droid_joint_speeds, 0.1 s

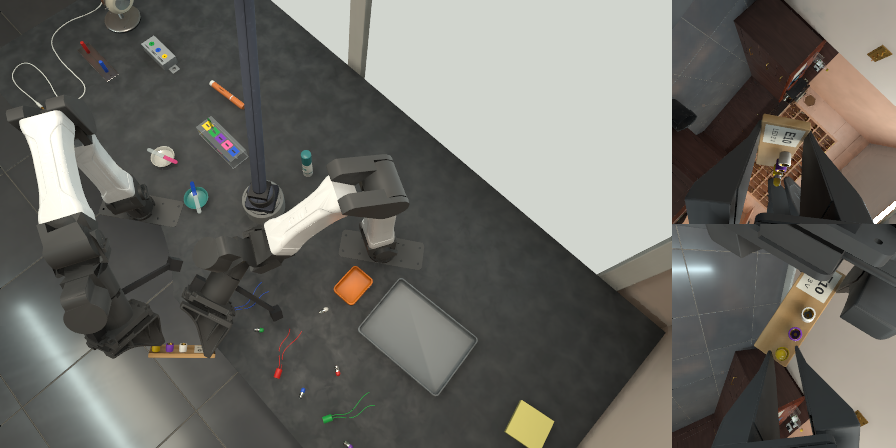R joints 29 -6 101 46 92 46, 369 -94 990, 55 28 -79, 16 89 43, 23. L joints 63 3 132 -23 129 -47, 364 -6 938, 88 -36 -30, 42 34 84, 43. Camera 430 252 1896, -35 -6 -93, -18 98 0

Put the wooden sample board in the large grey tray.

[0.60, 0.75, -1.05, 0.98, 1.03, -0.97, 0.70, 0.00, 0.00, 0.00, 0.00, 0.00, 0.00, 0.49]
